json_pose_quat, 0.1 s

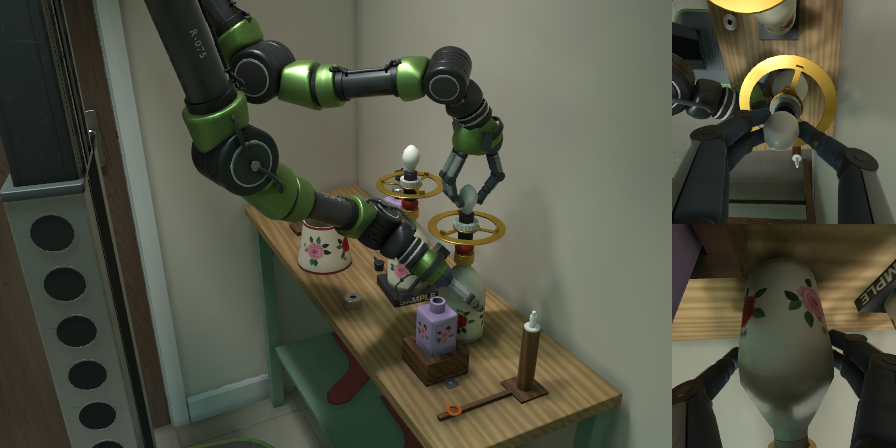R 588 -104 93, 66 17 -73, -25 97 0, 84, tips 0 -50 145, 12 51 146, -12 51 146. L 594 -102 301, -8 0 -100, 100 -3 -8, 25, tips 0 21 144, 12 -22 146, -12 -21 146. Base. Camera 100 -1099 792, 21 87 -44, 97 -25 -3
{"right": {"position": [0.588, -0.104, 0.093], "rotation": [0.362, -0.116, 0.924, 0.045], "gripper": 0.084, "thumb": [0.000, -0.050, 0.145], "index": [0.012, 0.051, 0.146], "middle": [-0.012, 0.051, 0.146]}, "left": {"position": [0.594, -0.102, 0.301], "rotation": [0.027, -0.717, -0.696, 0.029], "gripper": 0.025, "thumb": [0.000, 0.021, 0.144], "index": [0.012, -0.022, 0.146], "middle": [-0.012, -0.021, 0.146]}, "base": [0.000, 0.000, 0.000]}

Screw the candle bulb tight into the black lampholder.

{"right": {"position": [0.587, -0.104, 0.093], "rotation": [0.361, -0.117, 0.924, 0.047], "gripper": 0.069, "thumb": [0.000, -0.021, 0.142], "index": [0.012, 0.027, 0.144], "middle": [-0.012, 0.028, 0.145]}, "left": {"position": [0.592, -0.101, 0.302], "rotation": [0.026, -0.717, -0.696, 0.029], "gripper": 0.010, "thumb": [0.000, -0.002, 0.134], "index": [0.012, -0.002, 0.139], "middle": [-0.012, -0.003, 0.139]}}
